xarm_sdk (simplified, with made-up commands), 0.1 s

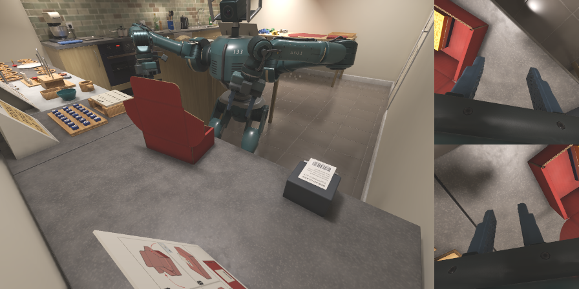R 446 -209 175, 13 12 -98, 34 93 16, 31. L 437 215 175, 10 -24 -97, -27 93 -25, 59. Base. Camera 1038 473 480, -71 -41 -58, -49 87 -1
right.set_servo_cartesian([445.6, -209.5, 175.3, 170.7, 4.4, 159.1])
right.set_gripper_position(239)
left.set_servo_cartesian([436.8, 214.9, 175.5, -165.3, 1.5, -163.7])
left.set_gripper_position(453)
base.move(0.0, 0.0, 0.0)

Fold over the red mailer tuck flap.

right.set_servo_cartesian([486.7, -189.7, 193.1, 165.5, -1.1, 146.4])
right.set_gripper_position(316)
left.set_servo_cartesian([473.1, 200.4, 193.9, -157.1, -5.2, -153.9])
left.set_gripper_position(414)
base.move(0.2, 0.1, 0.0)
